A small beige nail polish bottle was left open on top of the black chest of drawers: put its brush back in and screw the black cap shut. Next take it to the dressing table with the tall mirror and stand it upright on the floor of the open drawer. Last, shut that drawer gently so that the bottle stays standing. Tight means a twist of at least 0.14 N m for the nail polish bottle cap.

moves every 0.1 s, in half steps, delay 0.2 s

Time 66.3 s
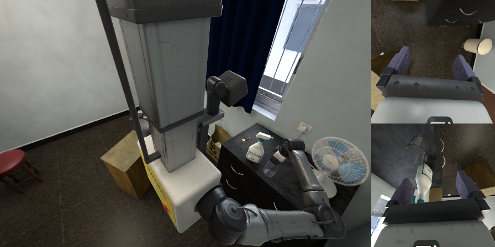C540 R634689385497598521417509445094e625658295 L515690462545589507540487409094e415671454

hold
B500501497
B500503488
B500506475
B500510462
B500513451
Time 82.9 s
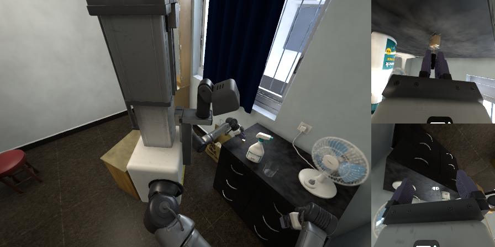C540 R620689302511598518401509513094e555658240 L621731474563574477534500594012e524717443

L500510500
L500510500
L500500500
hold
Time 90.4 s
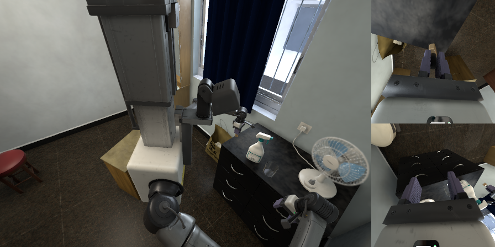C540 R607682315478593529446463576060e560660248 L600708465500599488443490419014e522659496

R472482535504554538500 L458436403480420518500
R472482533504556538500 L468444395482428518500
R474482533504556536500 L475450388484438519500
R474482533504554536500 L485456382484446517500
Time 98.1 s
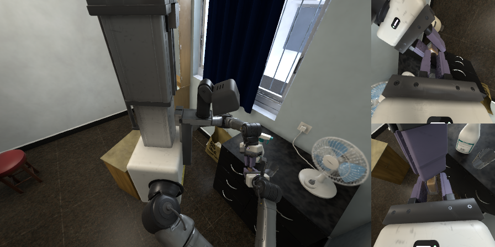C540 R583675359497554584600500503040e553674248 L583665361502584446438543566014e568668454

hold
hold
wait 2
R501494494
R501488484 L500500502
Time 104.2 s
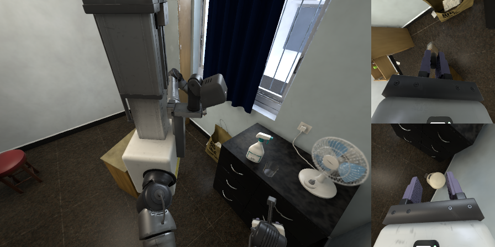C540 R581669296543579544590467471055e506651218 L542712538523587544504545411014e476612512

hold
B499501500
hold
B499501500
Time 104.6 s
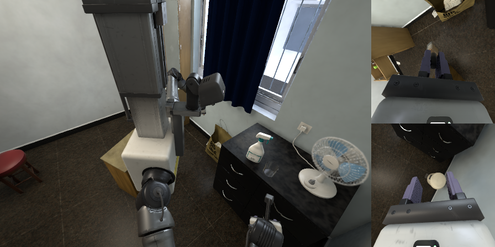C540 R580670298543579544590467471055e505651219 L541712540523587545504545411014e476612514

B498502500
B496504500
B496505500
B495506500
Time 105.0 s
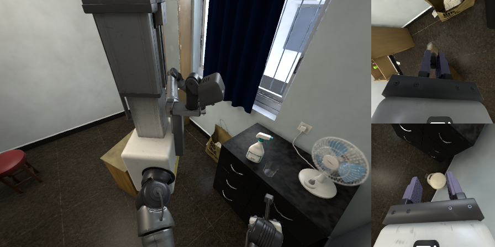C540 R580669298543579544590467471055e505650220 L541712540523587544504545411014e475612514

B494507500
B494507500
B494508501
B493508501
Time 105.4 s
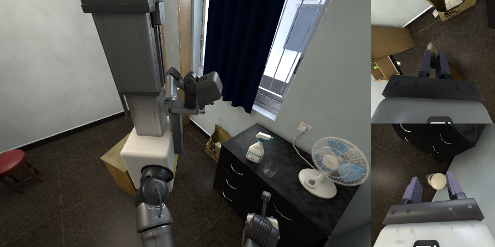C540 R578669301543579544590467471055e503650222 L539712542523587544504545411014e473612517

B492508500
B493508500
R500500500 B494508500
B494508500
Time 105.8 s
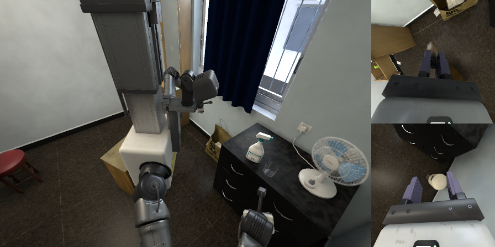C540 R575669304543579544590467471055e501651226 L536712546523587544504545411014e470612520

B494507500
B494506500
B495505500
B496505500
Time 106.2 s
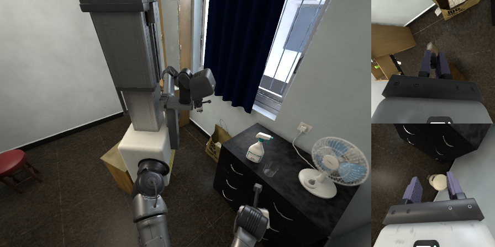C540 R573669308543579544590467471055e499651229 L534712550523587545504545411014e468612524

B497504500
B498503500
hold
hold
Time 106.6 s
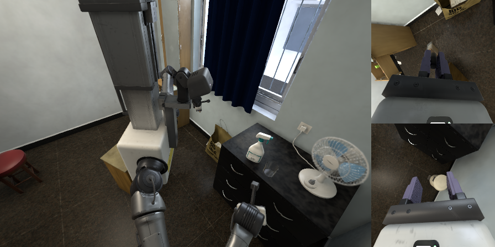C540 R571669310543579544590467471055e497651232 L533712552523587545504545411014e467612526

B499501500
B498502500
B497504500
B496505500
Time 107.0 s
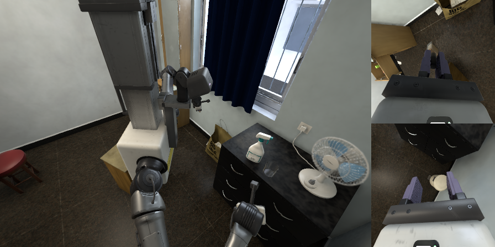C540 R571669310543579544590467471055e496651232 L532712552523587544504545411014e466612527

B495506500
B494506500
B493507500
B493508500
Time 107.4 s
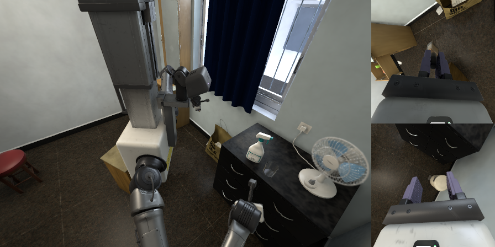C540 R570669313543579544590467471055e495651234 L531712554523587544504545411014e465612528

B493509500
B493508500
B493508500
B494508500
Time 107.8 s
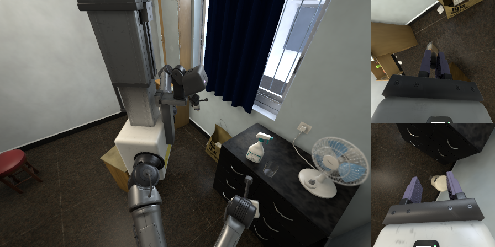C540 R567669317543579544590467471055e492651238 L528712558523587545504545411014e462612533

B494507500
B494506500
B495506500
B496505500
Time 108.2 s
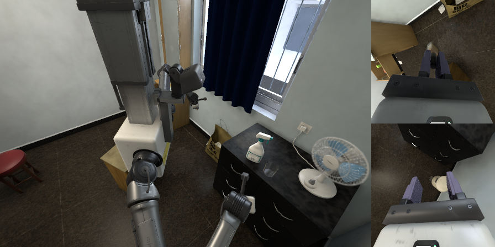C540 R565669320543579544590467471055e490651242 L526712562523587545504545411014e459612536

B497504500
B498503500
hold
hold
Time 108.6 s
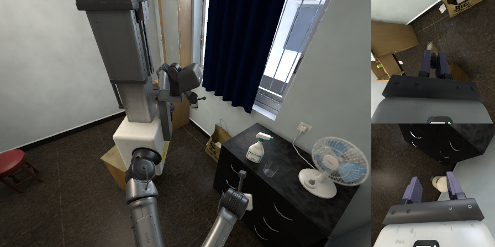C540 R563669322543579544590467471055e489651244 L524712564523587545504545411014e458612538

B499501500
B498502500
B497504500
B496505500
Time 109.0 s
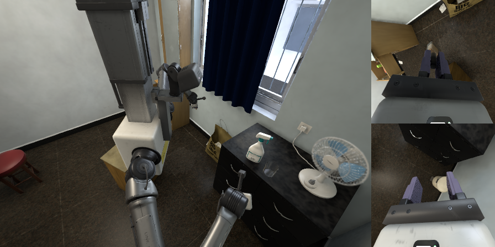C540 R563669322543579544590467471055e488651244 L524712564523587544504545411014e458612538

B495505500
B494506500
B494507500
B494508500
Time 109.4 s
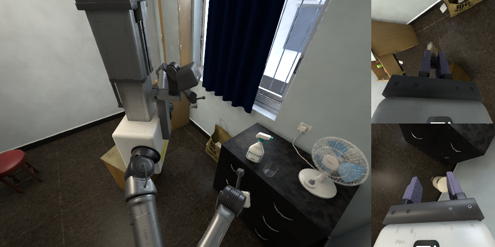C540 R561669324543579544590467471055e487651246 L523712566523587545504545411014e457612540

B493508500
B493508500
B493508500
B493508500
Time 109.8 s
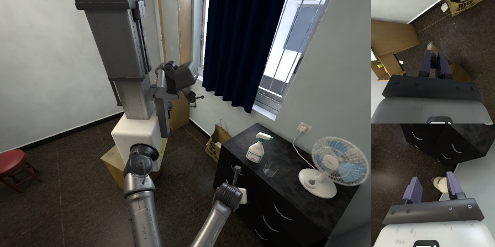C540 R559669328543579544590467471055e484651250 L520712570523587544504545411014e454612544

B494508500
B494507500
B494506501
B495505500
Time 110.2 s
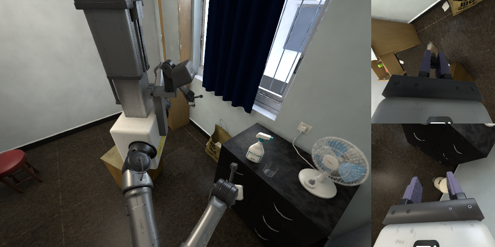C540 R556669331543579544590467471055e482651253 L518712573523587545504545411014e452612547

B497505500
B498504500
B498502500
hold
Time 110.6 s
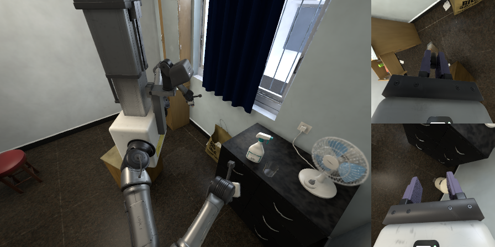C540 R555670334543579544590467471055e480651255 L516712575523587545504545411014e450612549

B499501500
B499502500
B498503500
B497503500
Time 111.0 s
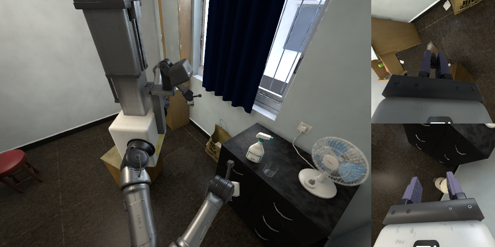C540 R554669334543579544590467471055e480651256 L515713576523587544504545411014e449612550

B496504500
B495506500
B494507500
L500498502 B493508500
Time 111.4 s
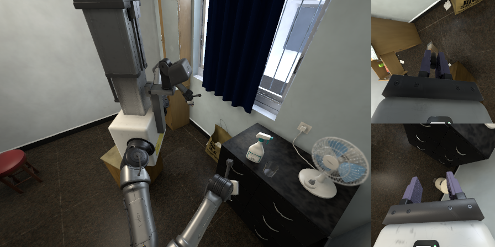C540 R553669336543579544590467471055e479651257 L514712577523587544504545411014e448612551

B493508500
B493508500
B494508500
B494508500
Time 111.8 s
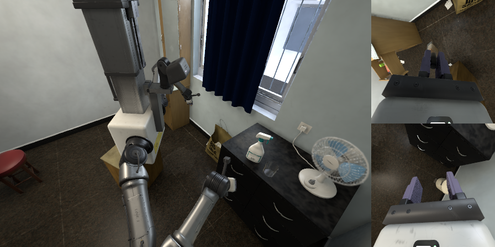C540 R550669340543579544590467471055e476651262 L511712581523587545504545411014e445612556

B493508501
B493507501
B494507500
B495506499
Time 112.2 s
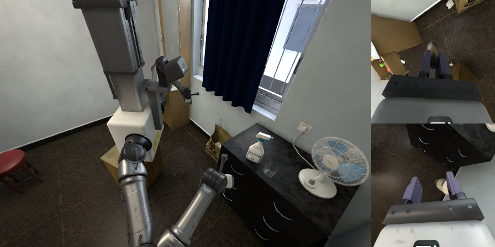C540 R549669343543579544590467471055e474651264 L509712584523587545504545411014e443612558

B496505500
B496504500
B497503500
hold
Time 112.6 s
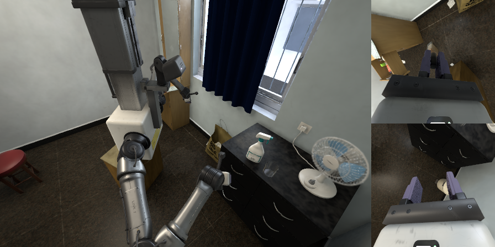C540 R546669346543579544590467471055e472651267 L507712587523587545504545411014e441612561

B500501500
B499501500
B498502500
B497503500
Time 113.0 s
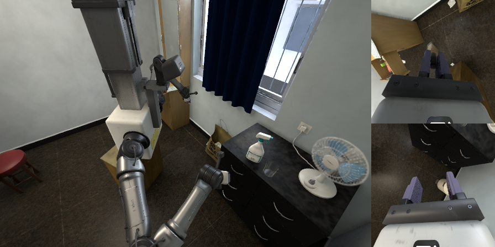C540 R546669346543579544590467471055e471651268 L507712588523587545504545411014e441612562

B497504500
B496505500
B495506500
B494507500
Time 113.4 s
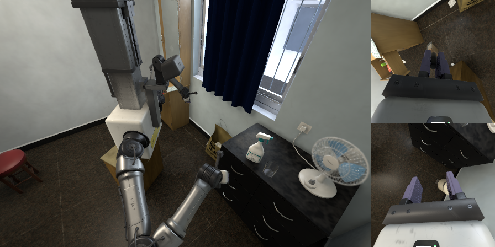C540 R545669348543579544590467471055e470651270 L506712589523587545504545411014e439612564

B494508500
B493508500
B493508500
B493508500
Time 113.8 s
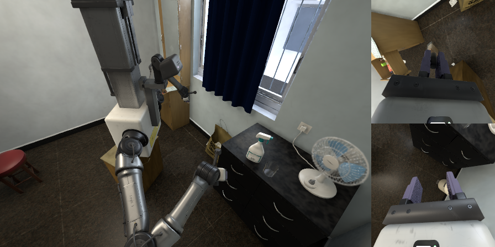C540 R543669351543579544590467471055e469651272 L504712592523587545504545411014e438612566

B493508501
B493508501
B494507500
B495506499
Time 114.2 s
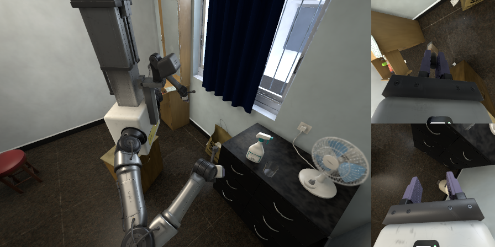C540 R540669354543579544590467471055e466651276 L501712596523587545504545411014e435612570

B495506500
B496505500
B497504500
B498503500
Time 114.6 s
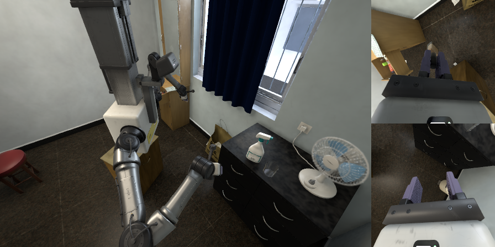C540 R538669357543579544590467471055e464651279 L499712599523587545504545411014e433612573

hold
hold
B499501500
B498502500
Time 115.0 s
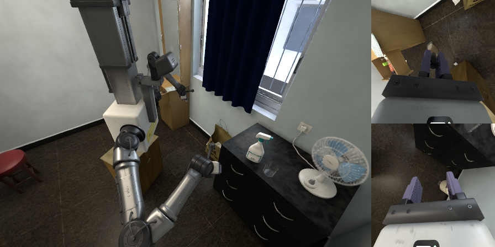C540 R537669359543579544590467471055e463651280 L498712600523587545504545411014e432612574

B496503500
B496505500
B495506500
B494506500
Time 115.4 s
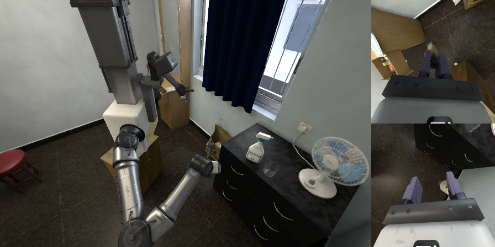C540 R537669359543579544590467471055e462651281 L497712601523587545504545411014e431612575

B494507500
B494508500
B493508500
B493508500
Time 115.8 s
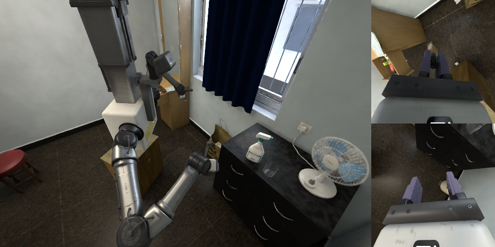C540 R534669362543579544590467471055e460651284 L495712604522587545504545411014e429612578

B493508500
B493508500
B494508500
B495507500
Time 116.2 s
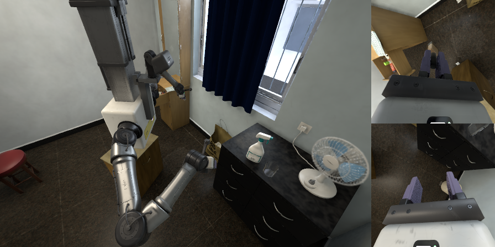C540 R532669366543579544590467471055e457651288 L492712608523587545504545411014e426612582

B495506500
B495505500
B496504500
B498503500
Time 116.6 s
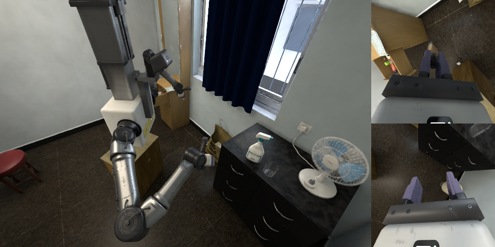C540 R530669369543579544590467471055e456651290 L491712611523587545504545411014e425612585

hold
hold
B499501500
B498502500
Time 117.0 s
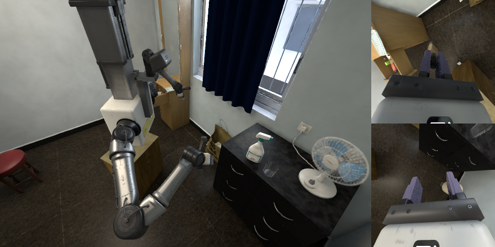C540 R529669371543579544590467471055e455651292 L490712612523587545504545411014e424612586

B497503500
B496505500
B495506500
B494506500
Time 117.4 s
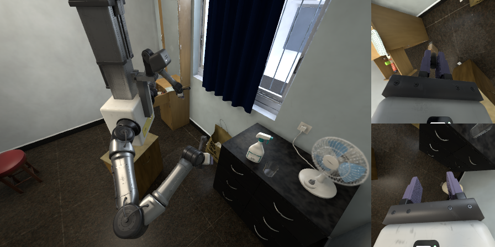C540 R528669371543579544590467471055e454651293 L489712613523587545504545411014e423612587

B494507501
B494508501
B493508500
B493508500
